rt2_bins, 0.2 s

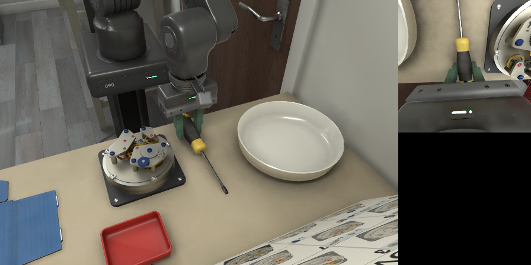R 504 61 19, 1 0 -100, 9 -100 0, 32. Camera 975 -101 485, -68 27 -69, 36 93 1

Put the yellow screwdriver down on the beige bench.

0 127 128 126 128 128 128 254
